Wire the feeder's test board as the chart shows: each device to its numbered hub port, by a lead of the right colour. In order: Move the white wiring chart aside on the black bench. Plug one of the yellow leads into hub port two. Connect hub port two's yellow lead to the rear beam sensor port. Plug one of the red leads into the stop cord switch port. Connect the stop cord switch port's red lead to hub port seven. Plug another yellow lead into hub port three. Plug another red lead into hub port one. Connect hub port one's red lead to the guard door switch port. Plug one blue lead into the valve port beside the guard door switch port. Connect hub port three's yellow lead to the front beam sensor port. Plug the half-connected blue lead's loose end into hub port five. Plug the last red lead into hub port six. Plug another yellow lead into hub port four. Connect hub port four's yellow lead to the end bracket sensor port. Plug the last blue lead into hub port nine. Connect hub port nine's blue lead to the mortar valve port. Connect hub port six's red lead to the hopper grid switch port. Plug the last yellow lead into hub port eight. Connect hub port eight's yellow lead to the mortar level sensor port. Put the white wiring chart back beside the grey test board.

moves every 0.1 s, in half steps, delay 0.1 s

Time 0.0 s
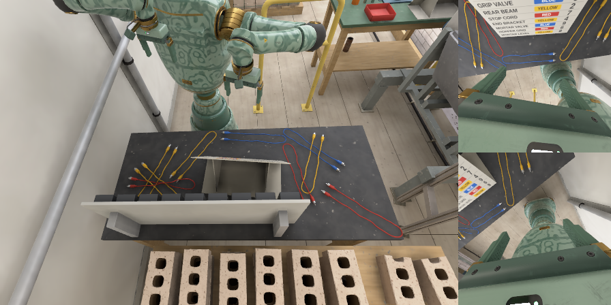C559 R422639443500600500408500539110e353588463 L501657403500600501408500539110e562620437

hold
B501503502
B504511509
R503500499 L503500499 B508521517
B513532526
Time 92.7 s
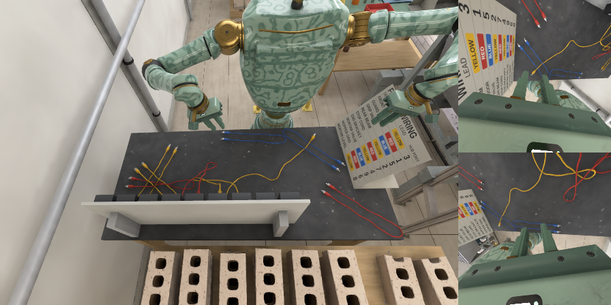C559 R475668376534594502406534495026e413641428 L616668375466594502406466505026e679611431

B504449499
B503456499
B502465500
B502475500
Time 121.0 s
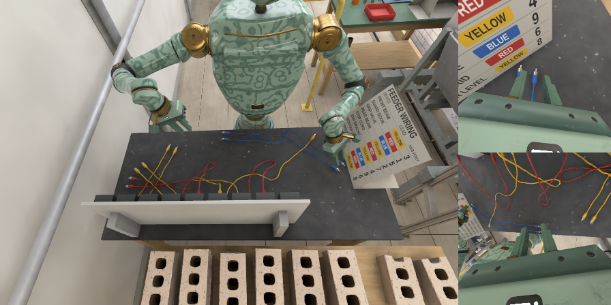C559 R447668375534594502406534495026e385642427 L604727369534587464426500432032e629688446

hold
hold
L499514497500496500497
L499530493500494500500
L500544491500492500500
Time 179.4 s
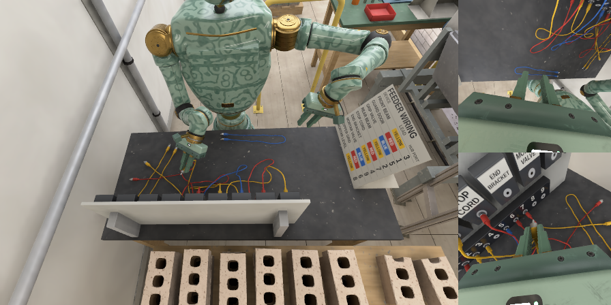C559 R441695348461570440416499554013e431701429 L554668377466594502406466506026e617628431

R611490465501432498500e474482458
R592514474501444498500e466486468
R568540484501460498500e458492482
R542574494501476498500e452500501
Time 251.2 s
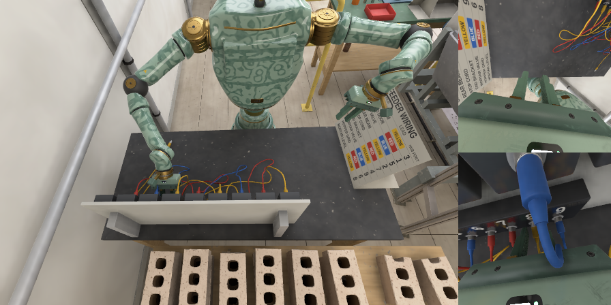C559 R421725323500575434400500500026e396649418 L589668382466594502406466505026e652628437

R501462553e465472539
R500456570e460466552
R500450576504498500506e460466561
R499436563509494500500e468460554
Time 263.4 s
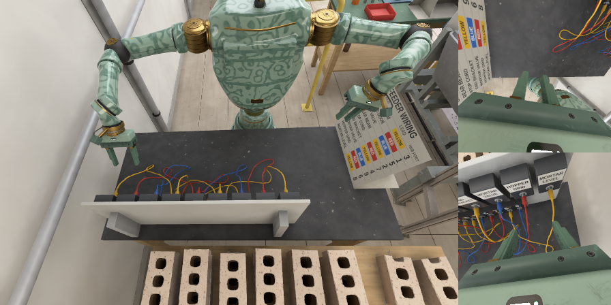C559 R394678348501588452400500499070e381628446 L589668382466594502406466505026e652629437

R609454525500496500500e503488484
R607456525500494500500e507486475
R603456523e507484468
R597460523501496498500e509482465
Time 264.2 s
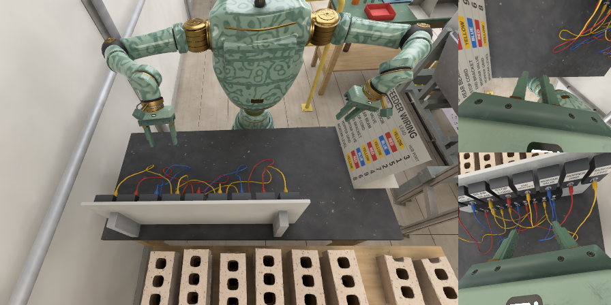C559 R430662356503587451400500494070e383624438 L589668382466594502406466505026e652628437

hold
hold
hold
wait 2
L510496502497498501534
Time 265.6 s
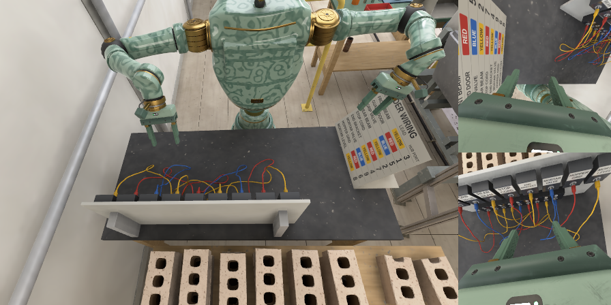C559 R433661356504587451400501494070e383623437 L613662386460590481408460503060e656625464

L610480517474486509500
L610486517477486508500
L612492518478486506500
L607500516478486506500e489514536
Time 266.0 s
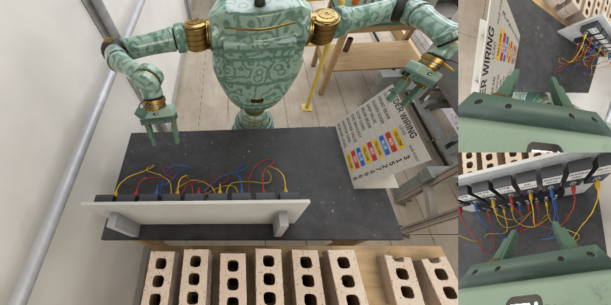C559 R433661357504587451400501494070e383623437 L636658389458582461411455501060e654625482

L600510515480486506500e491520525
L584522512483488504500e494522519
L565530511486490503500
L541536507490494502500
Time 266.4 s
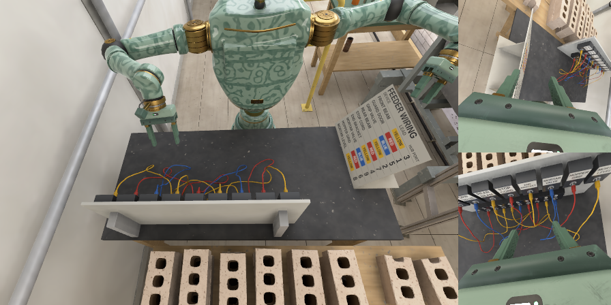C559 R433661356504587451400501494070e383624437 L657660392459573446413451500060e652629488

L522538505495496502500
L506530501
L498522499
L496512500
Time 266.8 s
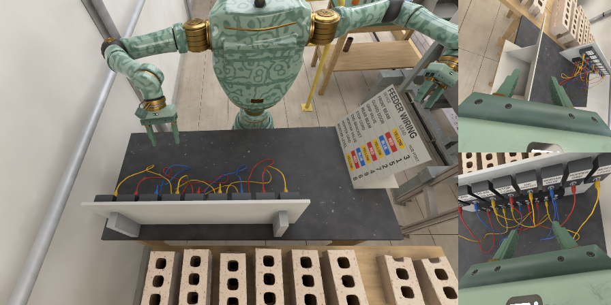C559 R433661356504587451400501494070e383623437 L663667393459570441414449499060e651631490

hold
L499500502
hold
L499500502500500500490
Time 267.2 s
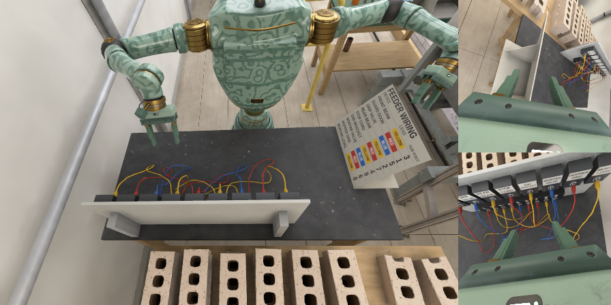C559 R433661356504587451400501494070e383623437 L663669393460570441414450499060e651631490

L494510499
L484520497
L473534497500502500500
L467544496
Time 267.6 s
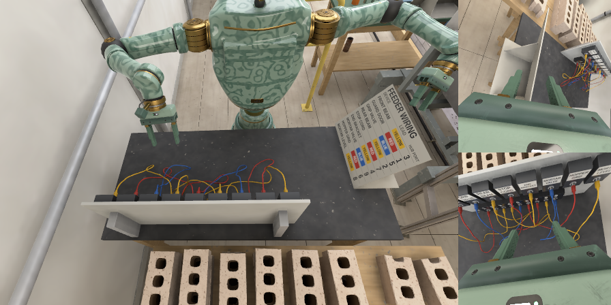C559 R433661356504587451400501494070e383623437 L661672393460570441414450499050e651631490

L468546488
L473540482
L480530480
L487520485
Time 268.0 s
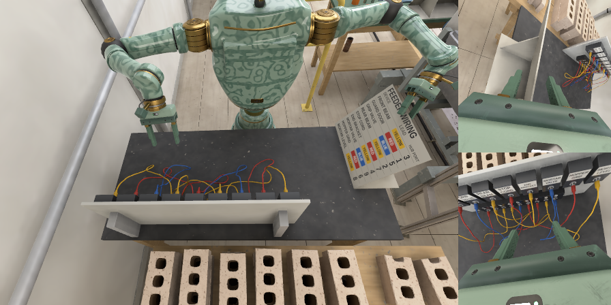C559 R433661357504587451400501494070e383623437 L655680391459570441414449500050e651633490

L494510493
hold
hold
L500500500500500500460
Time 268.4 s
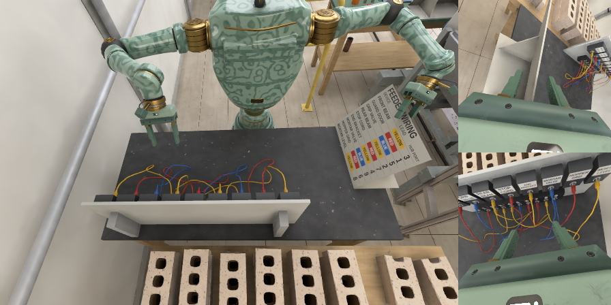C559 R433661356504587451400501494070e383623437 L653683389459570441414450500050e652633488

L500500500500500500460
L500498500500500500467
hold
hold
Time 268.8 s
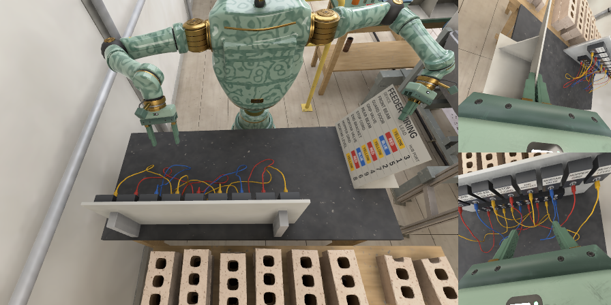C559 R433661356504587451400501494070e383623437 L653683388459570441414450500002e652633488

L500498500500500500500
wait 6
L499492502
L499486502
L499476502e498504504
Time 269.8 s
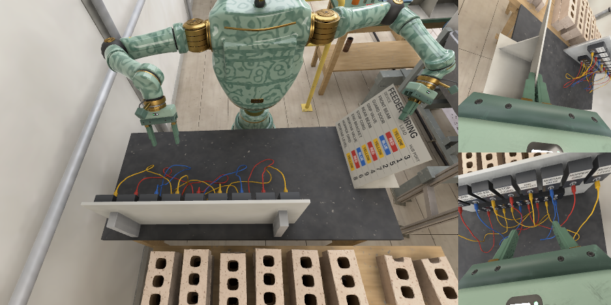C559 R433661356504587451400501494070e383623437 L653682388459570442413450500003e652633488

L497468501
L490460502497504501500
L479454504498506499500
L458450506500510500500
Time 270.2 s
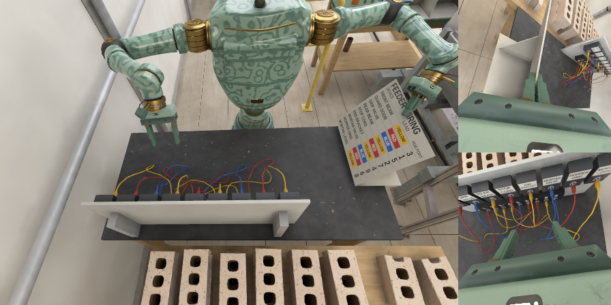C559 R433661356504587451400501494070e383623437 L652676389458570442413450502003e651632489

L439450506502516501500
L421450507501522503500
L406450510502524501500e502498496
L398452510502526501500
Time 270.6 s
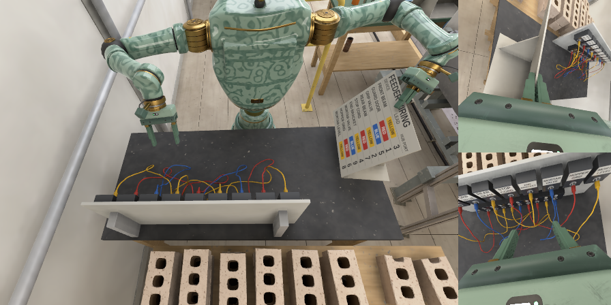C559 R433661356504587451400501494070e383623437 L641667390453572448414450509003e651629489

L398454510500530500500
L394460508502534501500
L392470508502536501500
L390480507501542503500
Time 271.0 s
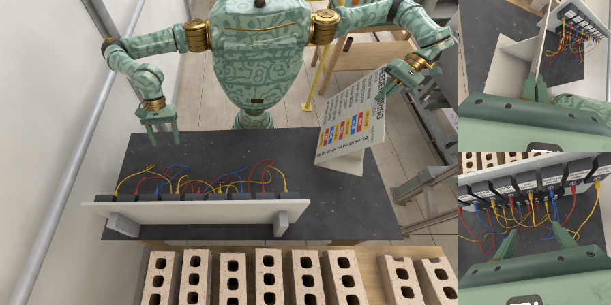C559 R433661356504587451400501494070e383623437 L619658392444573461417451526003e653628485

L391484505499546502500
L389488504502548501500
L387490505503548499500
L389492504503548499500
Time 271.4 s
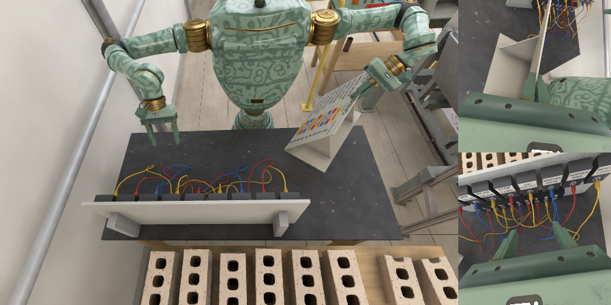C559 R433661357504587451400500494070e383623437 L596655394435574482429450550003e656626471

L389492504500548500500
L389494504500548500500e486494376
L389494504500546500500e472490373
L390498502502542501500e459488373
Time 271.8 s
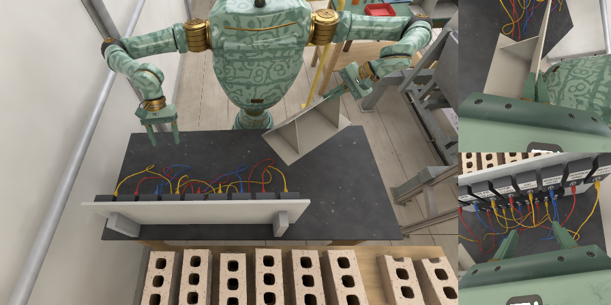C559 R433661356503587451400500494070e383623437 L570653395434575509454451574003e655626446

L392506499501536503500
L393512495498532504500
L395520496498528504500
L394524493500524504500
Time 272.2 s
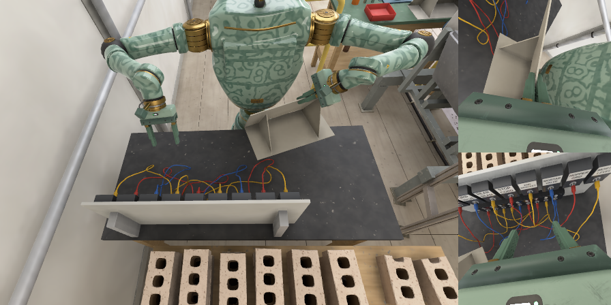C559 R433661356504587451400500494070e383623437 L547655395438574526475451583003e645625420

L395526491500522504500
L397528490500522504500
L397528490500522504500
L402528490502520505500e403518436
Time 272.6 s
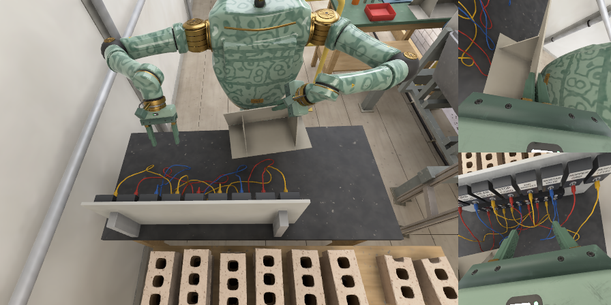C559 R432661356504587451400500494070e383623437 L525661393441573536492450586003e627629401

L404530491500518504500
L413534489501516503500
L422538488501512503500
L435538489501508503500
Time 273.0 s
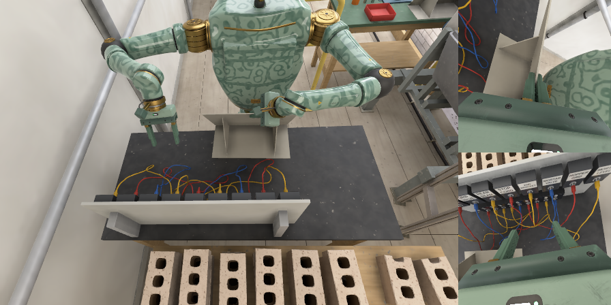C559 R432661356504587451400501494070e383623437 L506668391445571545506450586003e607633389

L450532489501504503500
L466524492
L481516494500500500500
L491508496
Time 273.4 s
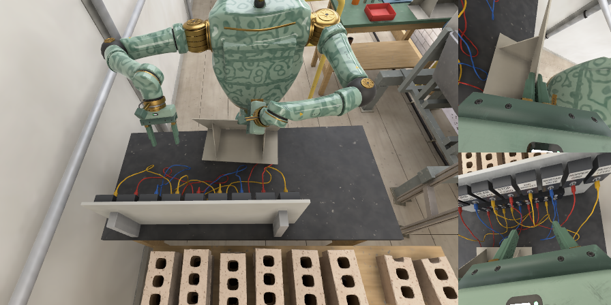C559 R432661356504587451400501494070e383623437 L496674390446570547509450586003e595638386

hold
hold
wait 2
L502500496502500501500
L500502489
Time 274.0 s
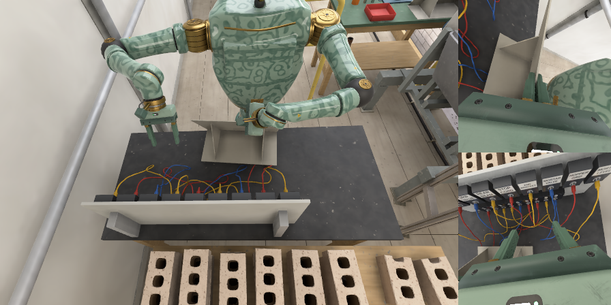C559 R432661356504587451400501494070e383623437 L495675389446570546509450586003e594639386

L500506480
L500510474
L502512466
L502510460
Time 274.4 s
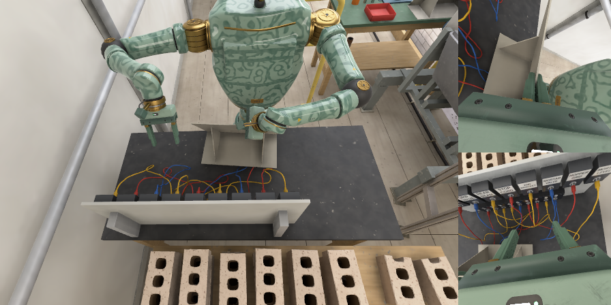C559 R432661356504587451400501494070e383623437 L495677386446570547509450586003e593640386

L500506454
L500504454
L500500454
L500500454499500502500
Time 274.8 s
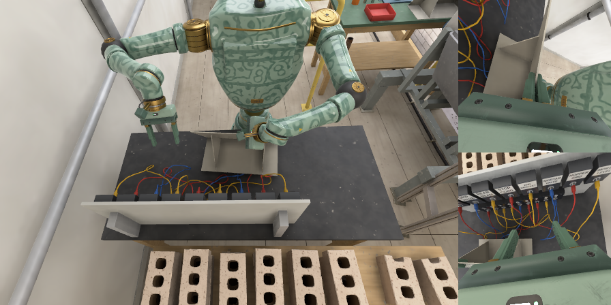C559 R432661356504587451400501494070e383623437 L495679378446570547509449586003e588641385

L500500454
L499500456e470508500
L499500456e468514504
L499502456e462516503
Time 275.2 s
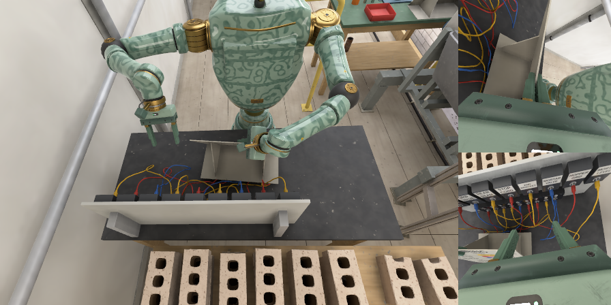C559 R432661356504587451400501494070e383623437 L495679366446570547510449586003e582641385

L501506461e463514504
L500510470e468512504
L499510478e475508502
L500512485
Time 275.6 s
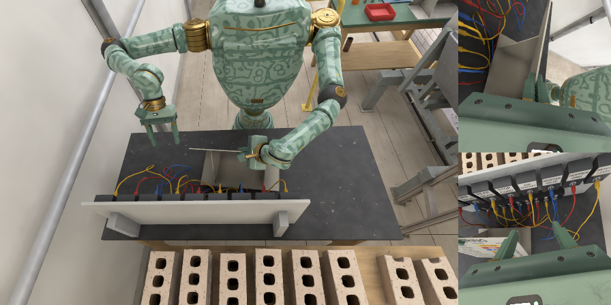C559 R432661356504587451400501494070e383623437 L495680358446570548510449586003e574644385

L500512489
L501514492
hold
L502514496
